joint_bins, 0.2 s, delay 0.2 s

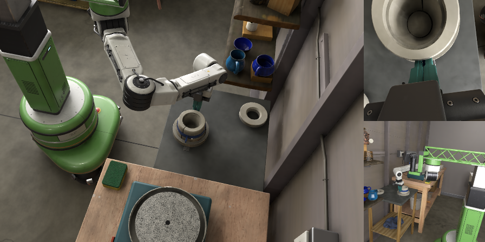R joints 64 96 -103 114 -99 88 -34, 709 -119 71, -2 -27 -96, -100 9 -1, 5. Torso joints 328. Base. Camera 753 -964 1266, -7 54 -84, 98 20 5

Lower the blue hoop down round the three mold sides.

128 128 128 128 128 128 128 0 128 128 128 128
